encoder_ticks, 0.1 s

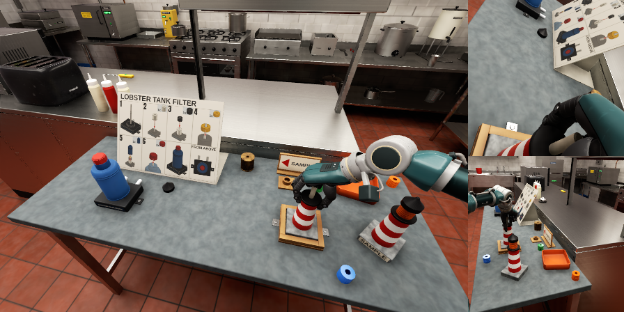R joints 91 71 -94 111 104 -53 -24, 489 -193 951, -1 1 -100, 51 86 0, 37, tips 14 22 124, 23 74 125, 6 74 125, -10 41 58, -21 40 53. Torso joints 665. Base. Camera 138 -2 1396, 77 3 -64, 3 -100 0
3081,2852,979,3309,3233,1449,1771,37,14,22,124,23,74,125,6,74,125,-10,41,58,-21,40,53,665,0,0,2048

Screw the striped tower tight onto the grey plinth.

3098,2874,958,3401,2996,1477,2159,23,16,36,121,23,67,124,6,65,123,-10,41,57,-21,40,52,665,0,0,2048
